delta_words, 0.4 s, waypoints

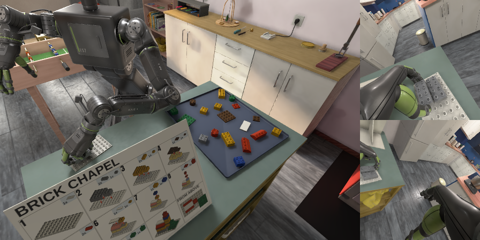R -595 400 627, 0 100 0, -22 0 -98, 96, tips 15 -12 123, 21 106 124, 4 106 125, -13 107 122, -28 104 102. L -367 587 436, -16 98 13, 65 0 76, 59, tips 15 -9 124, 23 -83 125, 6 -83 125, -10 -43 56, -22 -42 51. Base. Camera 626, 1 69 73, 100 -1 0

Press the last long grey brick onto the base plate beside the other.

R right 1 tipaway 0 L left 1 down 5 close 14t501487499i499507500m500506499r500500500l501500500
